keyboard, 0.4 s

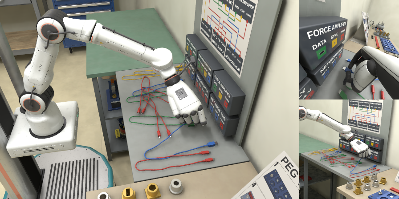R 186 723 765, 39 92 7, 26 -3 -97, 2, tips 25 49 154, 26 80 157, 9 65 87, -15 62 78, -32 60 71. Base. Camera 775, -2 62 78, 100 3 0

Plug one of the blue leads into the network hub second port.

> d22 f1 j2 x2 middle 0 -1 1 ring -1 -1 1
